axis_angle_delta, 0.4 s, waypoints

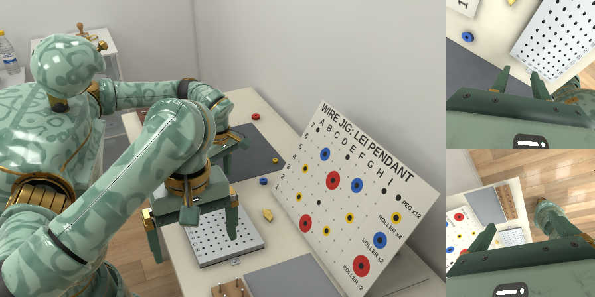R 419 -399 314, 0 0 -100, -97 -26 -1, 110. L 482 51 92, 0 0 -100, -79 -61 0, 44. Base. Camera 448 -880 812, 4 83 -56, 99 -9 -5

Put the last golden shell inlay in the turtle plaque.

right position: 0.0 0.0 0.0; rotation: 0.94 0.29 -0.20 0.1
left position: 3.6 -7.5 0.0; rotation: -0.02 -0.03 -1.00 30.4
base: 0.0 0.0 0.0
